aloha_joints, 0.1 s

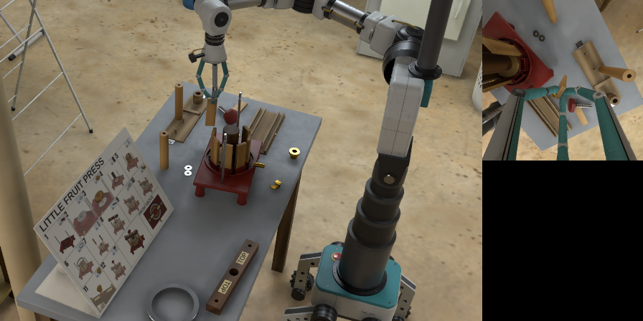R joints 98 27 -91 74 -83 91 -67, 604 -50 165, -3 7 -100, 40 -91 -7, 5, tips 0 -14 199, 4 4 198, -6 4 198. Torso joints 336. Base. Camera 119 1560 1378, 17 -73 -66, -96 -28 7
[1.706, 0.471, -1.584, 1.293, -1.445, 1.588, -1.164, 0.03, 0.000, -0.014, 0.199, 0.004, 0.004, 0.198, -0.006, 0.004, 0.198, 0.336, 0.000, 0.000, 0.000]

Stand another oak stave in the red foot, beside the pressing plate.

[1.777, 0.372, -1.552, 1.272, -1.398, 1.644, -0.938, 0.00, 0.000, -0.003, 0.195, -0.004, -0.007, 0.193, 0.001, -0.004, 0.194, 0.336, 0.000, 0.000, 0.000]
